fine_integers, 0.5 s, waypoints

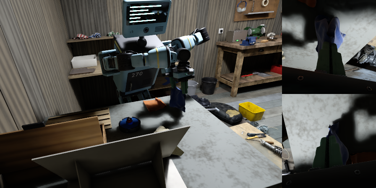R 578 34 156, 12 2 -99, -2 -100 -3, 3. L 468 38 151, 30 1 -95, 3 100 2, 2. Base. Camera 1261 -553 558, -83 38 -42, 44 89 -7
57781,3351,15557,-31107,299,-1854,344,46768,3785,15142,480,28394,267,200,0,0,0

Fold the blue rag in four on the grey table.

54835,8587,15485,-30560,1048,-1670,117,43500,9708,15039,1300,28616,990,84,1,1,1
